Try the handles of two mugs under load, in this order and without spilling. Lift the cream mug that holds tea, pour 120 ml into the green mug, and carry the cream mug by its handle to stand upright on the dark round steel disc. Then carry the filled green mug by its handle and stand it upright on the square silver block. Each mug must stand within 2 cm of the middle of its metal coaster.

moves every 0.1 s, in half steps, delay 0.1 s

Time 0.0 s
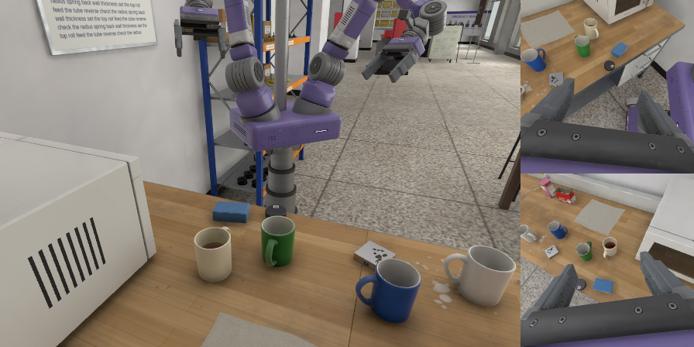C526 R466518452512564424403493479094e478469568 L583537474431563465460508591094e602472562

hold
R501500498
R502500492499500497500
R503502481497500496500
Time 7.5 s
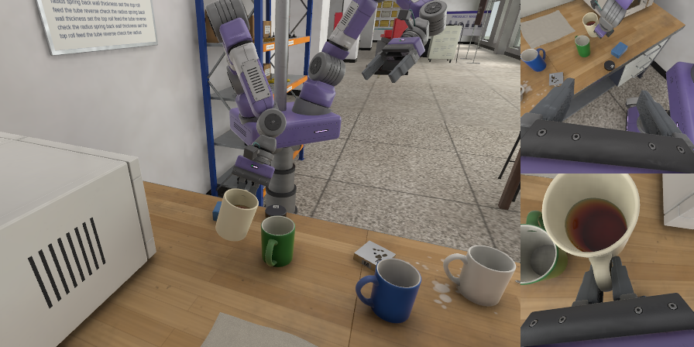C526 R488607412463581454407468518018e481499475 L583537474431563465460508591094e602472562

R509494509504496518500
R504494504501496512500
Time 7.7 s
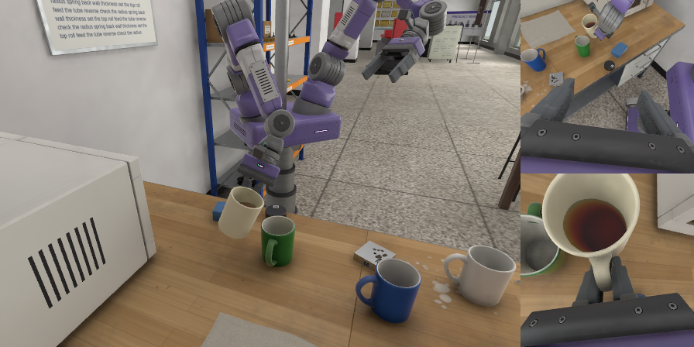C526 R489606413457579455410460515018e484500474 L583537474431563465460508591094e602472562

R503496504
hold
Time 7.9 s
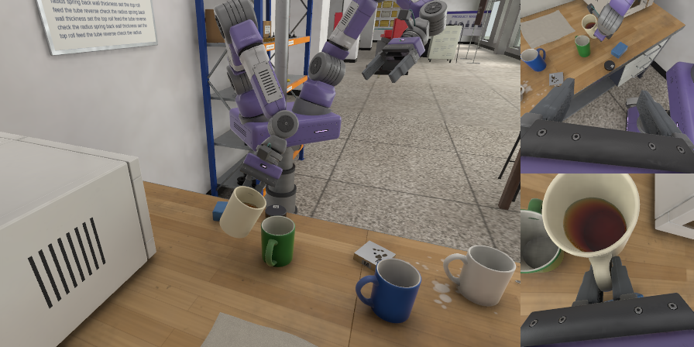C526 R489606414455578455411456513018e486500474 L583537474431563465460508591094e602472562

hold
hold
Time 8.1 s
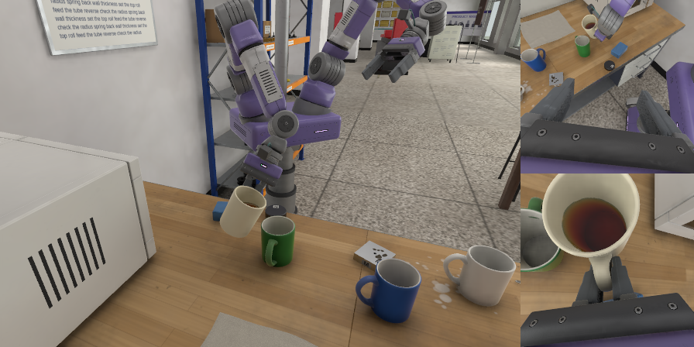C526 R489606414455578455411457513018e486500474 L583537474431563465460508591094e602472562

hold
hold
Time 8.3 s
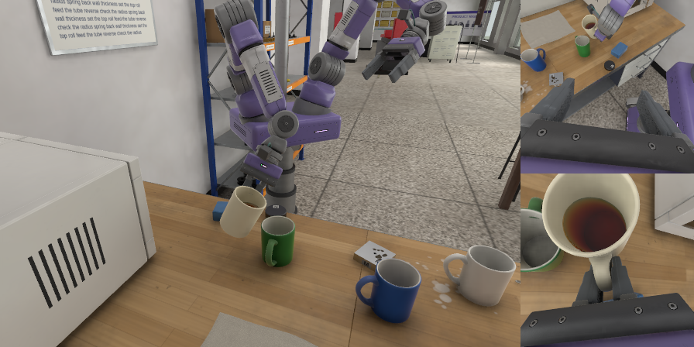C526 R489606414456578455411457513018e486500474 L583537474431563465460508591094e602472562

R503492499500500509500
R507486499502500519500
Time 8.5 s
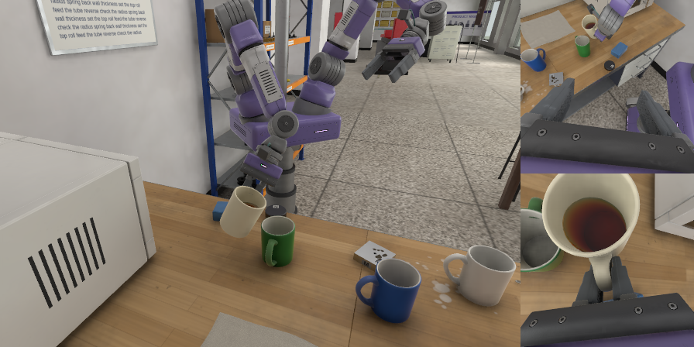C526 R489606414455577456411456513018e486500474 L583537474431563465460508591094e602472562

R514480498502500528500
R514476498503500535500
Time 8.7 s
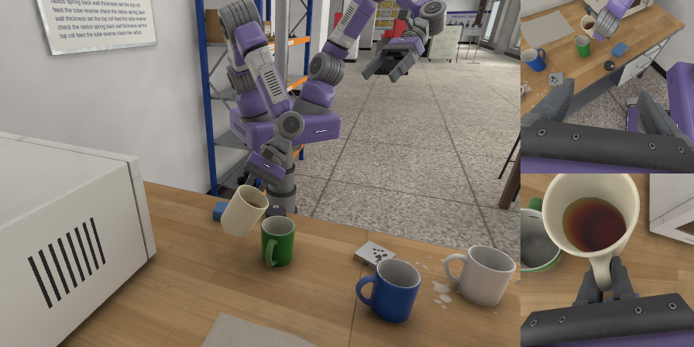C526 R490604414449574457415449512018e489501473 L583537474431563465460508591094e602472562

R514476498504498538500
R513480500502498537500
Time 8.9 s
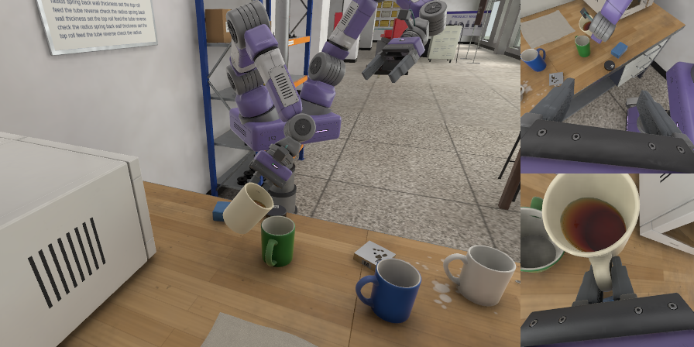C526 R492602413439567458423437511018e494503472 L583537474431563465460508591094e602472562

R507488499501500534500
R500494500502500532500
